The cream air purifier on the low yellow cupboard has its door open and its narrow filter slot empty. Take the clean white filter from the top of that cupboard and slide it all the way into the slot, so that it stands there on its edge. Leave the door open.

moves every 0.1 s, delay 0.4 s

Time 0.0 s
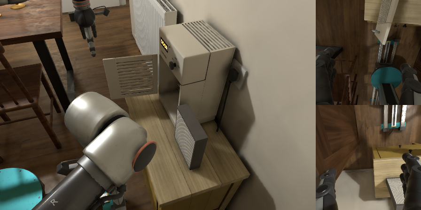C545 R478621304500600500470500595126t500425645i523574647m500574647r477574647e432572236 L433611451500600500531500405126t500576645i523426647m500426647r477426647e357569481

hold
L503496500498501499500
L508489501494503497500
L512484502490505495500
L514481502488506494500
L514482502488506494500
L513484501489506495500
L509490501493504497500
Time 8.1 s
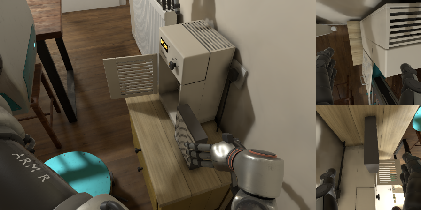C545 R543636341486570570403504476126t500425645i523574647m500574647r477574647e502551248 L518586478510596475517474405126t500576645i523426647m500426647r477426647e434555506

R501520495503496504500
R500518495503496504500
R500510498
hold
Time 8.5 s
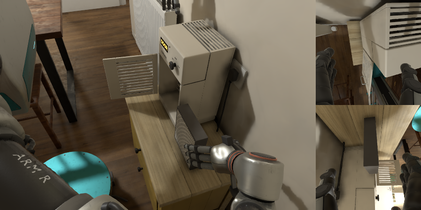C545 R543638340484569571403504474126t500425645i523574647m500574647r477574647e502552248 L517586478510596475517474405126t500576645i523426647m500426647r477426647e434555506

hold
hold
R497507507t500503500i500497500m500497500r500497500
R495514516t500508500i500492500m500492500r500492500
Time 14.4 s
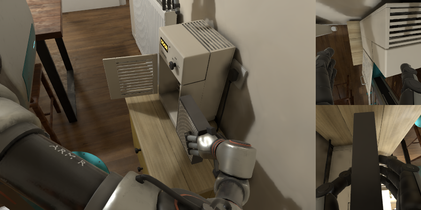C545 R537649359478566572404500471039t500468644i523525647m500525646r477524647e508564261 L518586478510596475517474405126t500576645i523426647m500426647r477426647e434555506

R495495499501496500500
R490489498501492500500
R481484503501492499500
R472482511502495499500
R467487520501504500500
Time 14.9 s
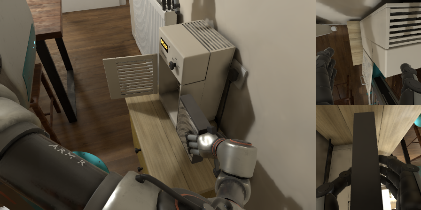C545 R537649359478566572404500470039t500468644i523525647m500525646r477524647e508564261 L518586478510596475517474405126t500576645i523426647m500426647r477426647e434555506

R466492527501512500500
R465494530501515500500
R465495530500516500500
R466497530501516501500
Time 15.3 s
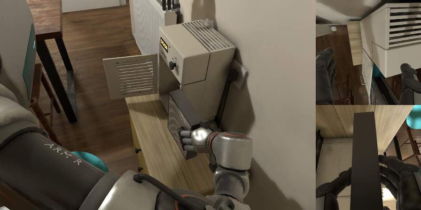C545 R528643361472565570408502461039t500468644i523525647m500525646r477524647e508560259 L518586478510596475517474405126t500576645i523426647m500426647r477426647e434555506

R469500529501516500500
R472507527500516500500e511508529
R475512526500516500500e508519530
R477516524501516500500e504529529
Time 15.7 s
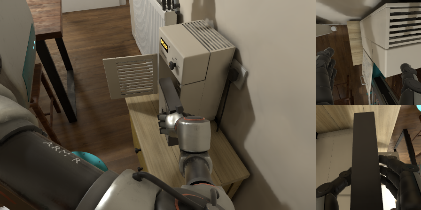C545 R513640374488565575402502482039t500468644i523525647m500525646r477524647e509558260 L518586478510596475517474405126t500576645i523426647m500426647r477426647e434555506

R480517521501516500500e498538524
R484516518500513500500e493541517
R487513514500510500500e490538512
R493507507501506500500e493522506
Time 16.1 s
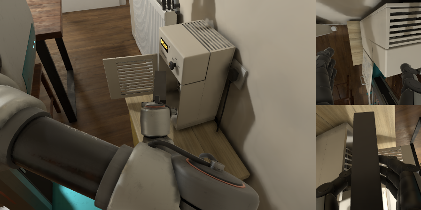C545 R501643386506565576400502506039t500468644i523525647m500525646r477524647e513562272 L518586478510596475517474405126t500576645i523426647m500426647r477426647e434554506

R498502502e497508501
Re499502500
R500500500500500499500
hold
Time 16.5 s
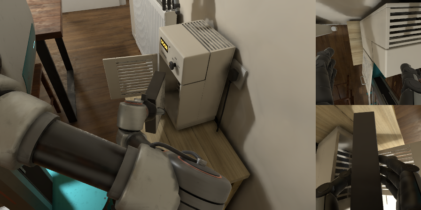C545 R494649394521565573404502526039t500468644i523525647m500525646r477524647e512578281 L518586478510596475517474405126t500576645i523426647m500426647r477426647e434554506

hold
R505501510500502500500
R511501521500503500500
R513501526500504500500
